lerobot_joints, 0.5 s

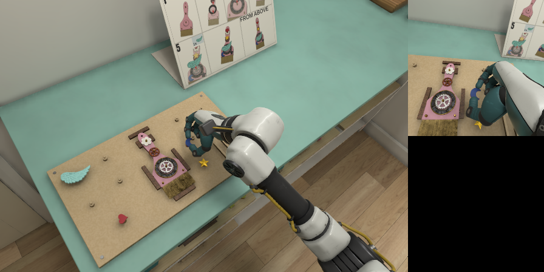R joints 23 34 104 31 -75 48, 572 -379 59, 24 38 -90, 85 -52 1, 11, tips 18 28 107, 18 64 109, 6 45 63, -10 42 56, -22 41 51. Torso joints 272. Base. Camera 343 -71 670, 29 -48 -83, -76 -64 10
{"j1.pos": 23.3, "j2.pos": 34.5, "j3.pos": 103.7, "j4.pos": 30.6, "j5.pos": -74.7, "j6.pos": 48.0, "grip.pos": 11, "thumb_x.pos": 18.0, "thumb_y.pos": 28.2, "thumb_z.pos": 107.0, "index_x.pos": 17.5, "index_y.pos": 63.6, "index_z.pos": 108.7, "middle_x.pos": 6.2, "middle_y.pos": 44.8, "middle_z.pos": 63.0, "ring_x.pos": -9.8, "ring_y.pos": 41.6, "ring_z.pos": 56.5, "little_x.pos": -21.9, "little_y.pos": 41.4, "little_z.pos": 50.9, "t1.pos": 271.9, "forward.pos": 0.0, "left.pos": 0.0, "turn_left.pos": 0.0}

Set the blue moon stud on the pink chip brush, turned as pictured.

{"j1.pos": 22.7, "j2.pos": 23.8, "j3.pos": 108.2, "j4.pos": 32.4, "j5.pos": -79.2, "j6.pos": 33.8, "grip.pos": 0, "thumb_x.pos": 17.8, "thumb_y.pos": 34.5, "thumb_z.pos": 103.5, "index_x.pos": 19.7, "index_y.pos": 54.3, "index_z.pos": 104.7, "middle_x.pos": 6.2, "middle_y.pos": 44.6, "middle_z.pos": 63.0, "ring_x.pos": -10.7, "ring_y.pos": 42.3, "ring_z.pos": 55.8, "little_x.pos": -21.5, "little_y.pos": 41.4, "little_z.pos": 50.7, "t1.pos": 271.9, "forward.pos": 0.0, "left.pos": 0.0, "turn_left.pos": 0.0}
